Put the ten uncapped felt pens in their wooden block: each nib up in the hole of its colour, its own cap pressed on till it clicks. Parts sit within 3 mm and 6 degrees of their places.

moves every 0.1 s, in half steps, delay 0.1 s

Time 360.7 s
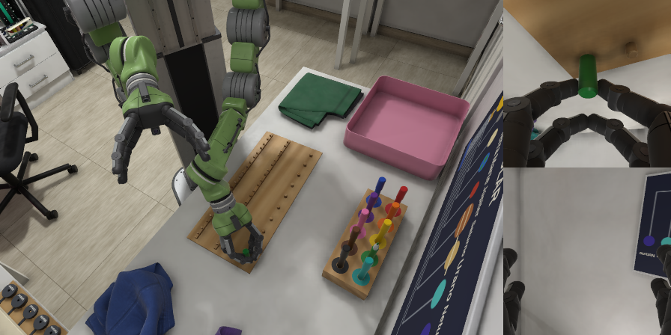C553 R455611342533521408593510535126t518426647i518574647m482574647r482426647e407658440 L484703336531581450585500553011t519514646i518487646m482496643r482507643e483658442

L508462502t500493498i500510497m500503500r500497500
L526452500t500494498i500508498m500501500r500499500
L548442498i500509497
L573430496
L592424496
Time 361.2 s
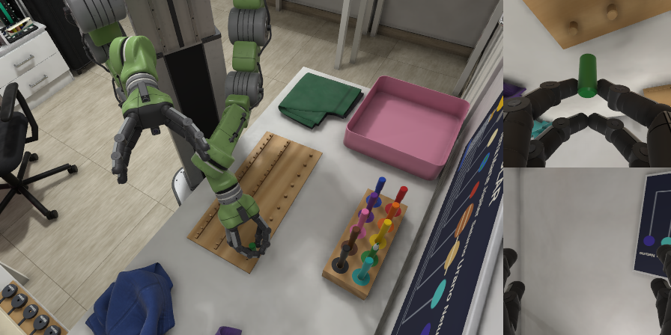C553 R455611342533521408593510535126t518426647i518574647m482574647r482426647e407658440 L494689336531581450585500553012t519514646i518486646m482495644r482508644e486656441

L601424495
L604424493500494500500
L604428493500484500500
L607432494500478500500
L610436494500474500500i500511497m500503499r500497499
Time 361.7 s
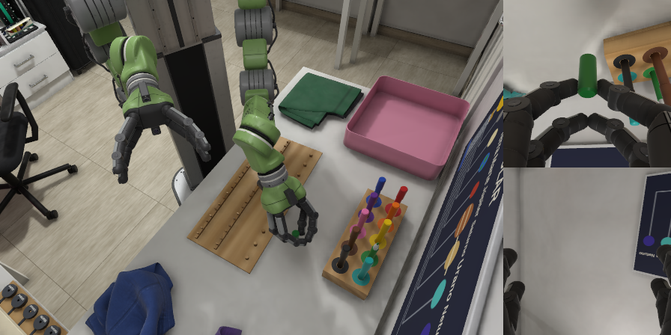C553 R455611342533521408593510535126t518426647i518574647m482574647r482426647e407658440 L518672334534581452581501559012t519514646i518486646m482495644r482508644e494651436

L612440493500472500500i500510497m500502499r500498499
L613446492501472497500
L612460493501474497500
L610478494500476500500t500493497i500512495m500504498r500496498
L594502495498478501500t500491496i500514494m500506497r500494497
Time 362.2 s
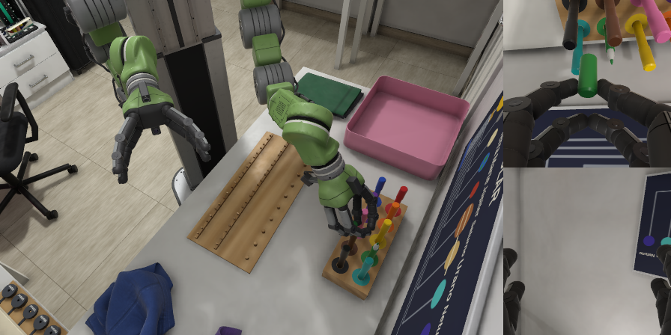C553 R455611342533521408593510535126t518426647i518574647m482574647r482426647e407658440 L549659332545581463564500577012t519514646i518486647m482495644r482508644e505640426

L567528498499482498500t500490496i500516494m500508497r500492497
L540542500499488498500t500488495i500517493m500509496r500490496
L517540501t500487495i500519492m500511495r500489495
L503528501t500487494i500519491m500512494r500488494
hold
